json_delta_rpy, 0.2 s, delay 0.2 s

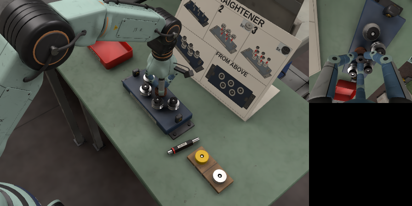R 566 -38 78, 0 0 -100, -96 29 0, 19, tips 0 -17 146, 15 9 146, -16 9 146. Base. Camera 108 -456 876, 41 40 -82, 70 -72 -1

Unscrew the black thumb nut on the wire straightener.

{"arm": {"position": {"x": 0.2, "y": 0.0, "z": 0.4}, "rotation": {"roll": 0.0, "pitch": 0.0, "yaw": -21.0}, "grip": 0.17, "thumb": {"thumb_x": 0.0, "thumb_y": -6.3, "thumb_z": 1.2}, "index": {"index_x": 6.5, "index_y": 3.2, "index_z": 1.4}, "middle": {"middle_x": -7.3, "middle_y": 3.4, "middle_z": 1.4}}}
